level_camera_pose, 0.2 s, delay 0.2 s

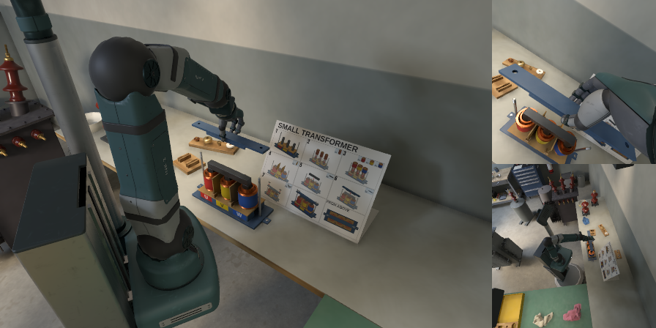R -78 511 910, -21 97 15, 60 0 80, 30, tips 15 24 124, 21 69 125, 4 69 125. Base. Camera 814, -2 57 82, 100 4 0
R481628477479597515560500580030t500500500i500500500m500500500 B500500500

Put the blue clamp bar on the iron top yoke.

R479638478477596513560503580015t503524493i500485496m500492497
